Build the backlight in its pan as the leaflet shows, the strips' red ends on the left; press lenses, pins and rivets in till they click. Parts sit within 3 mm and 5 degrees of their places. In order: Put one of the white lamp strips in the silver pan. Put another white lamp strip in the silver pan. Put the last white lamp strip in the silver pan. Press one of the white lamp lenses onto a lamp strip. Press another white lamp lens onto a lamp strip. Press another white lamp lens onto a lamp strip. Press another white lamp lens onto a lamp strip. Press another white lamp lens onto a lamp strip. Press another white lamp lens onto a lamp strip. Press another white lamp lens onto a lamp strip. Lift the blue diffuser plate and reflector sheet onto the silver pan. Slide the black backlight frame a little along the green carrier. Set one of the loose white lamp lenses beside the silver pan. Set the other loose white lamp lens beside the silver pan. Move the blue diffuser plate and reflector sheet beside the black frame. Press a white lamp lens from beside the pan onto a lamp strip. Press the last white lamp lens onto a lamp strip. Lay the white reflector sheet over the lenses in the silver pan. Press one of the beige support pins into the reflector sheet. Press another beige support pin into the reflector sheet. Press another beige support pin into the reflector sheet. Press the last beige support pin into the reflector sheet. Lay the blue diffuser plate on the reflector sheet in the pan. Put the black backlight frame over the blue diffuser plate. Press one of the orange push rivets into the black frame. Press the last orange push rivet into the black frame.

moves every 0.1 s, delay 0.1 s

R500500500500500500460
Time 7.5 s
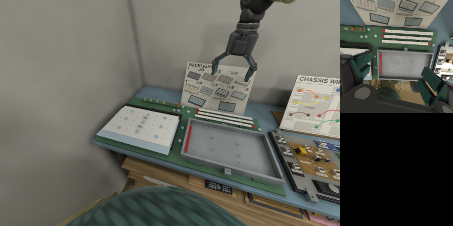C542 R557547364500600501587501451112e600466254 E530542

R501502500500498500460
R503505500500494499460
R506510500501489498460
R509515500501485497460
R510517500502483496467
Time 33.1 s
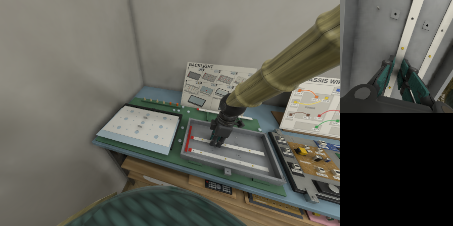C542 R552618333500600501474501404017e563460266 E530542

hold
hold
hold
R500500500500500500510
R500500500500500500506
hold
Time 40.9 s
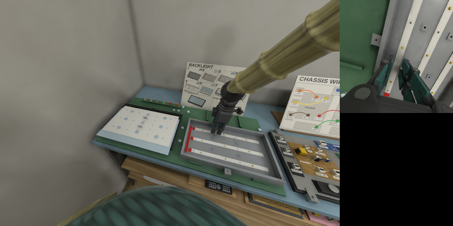C542 R557613350500600502474501403023e568465272 E530542

R484482523499487500500e504503504
R480495529499483500500e505511517
R479501531499482500500e505515523
R478501531500482500500e504516523
R478500531500482500500e503516523
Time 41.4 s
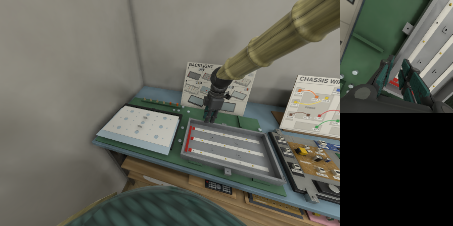C542 R547606364500600500502500400023e570467276 E530542

R478501531500482501500
R479501531500482501500
R479501531500482500500
R478500531500482500500
R478501531500482501500e501521524
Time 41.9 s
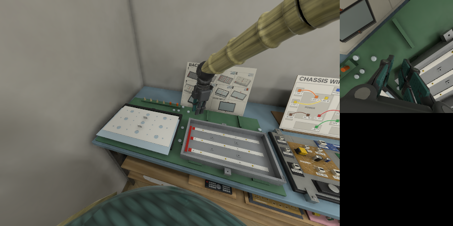C542 R535606381500600499536499407023e570477289 E530542

R479504530500483501500e501523524
R481508528501484500500e497523523
R486514518501489500500
R494517508501495500500
R498512502
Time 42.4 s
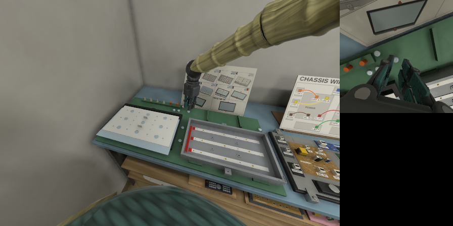C542 R526611394500600499560499420023e569489302 E530542

hold
R500500499500500500500
hold
R501501500
R501508501500500501500
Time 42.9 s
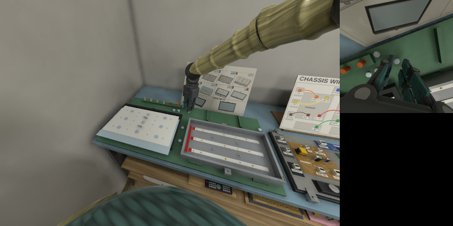C542 R525613395500600499560499420023e568490303 E530542

R502515500501500501500
R502516500501500501500
R501513500
R500508500
hold
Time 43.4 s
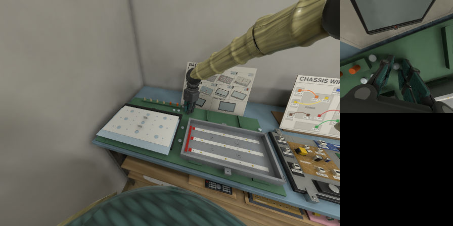C542 R526620395498600500560501420023e569493306 E530542

hold
R500499499500500500485
hold
hold
hold
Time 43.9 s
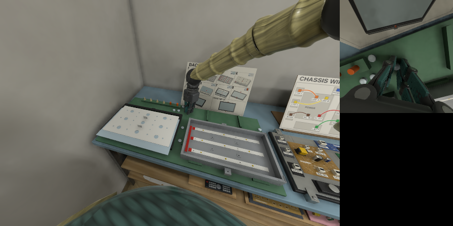C542 R526620395498600500560501420014e569493306 E530542

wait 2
R499491501
R499480500e502492493
R503468494e507484485
R508464486500499500500e511479478
R517476473500497500500e518478474
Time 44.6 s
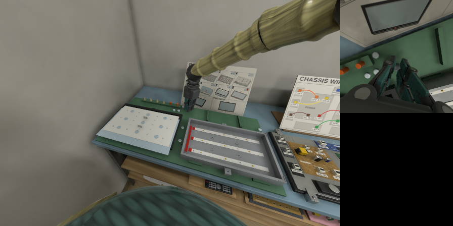C542 R527612394499600500560501420014e570490302 E530542

R525491462500495500500e524480472
R528499457499494500500e527482471
R528500456499494500500e526484471
R528500457500495499500e525485469
R528501457499495499500
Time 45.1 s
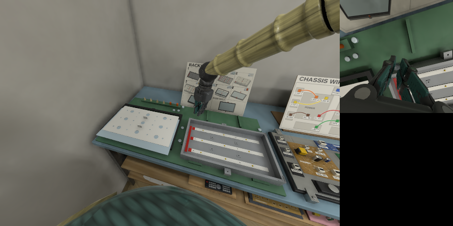C542 R539606375499600501567502426014e583478286 E530542

R528501457499494500500
R528500456499494500500e525489466
R528500456500495500500e525490465
R528500457500495500500e524491465
R528501457499494499500e524493464
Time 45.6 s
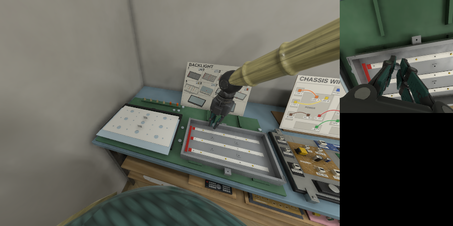C542 R555606351499600501574502433014e597471267 E530542

R527500457499494499500e524495463
R527500457499495500500e523496461
R527500457499495500500e523497460
R528501457500495499500e523498458
R528501457500495499500e522500456
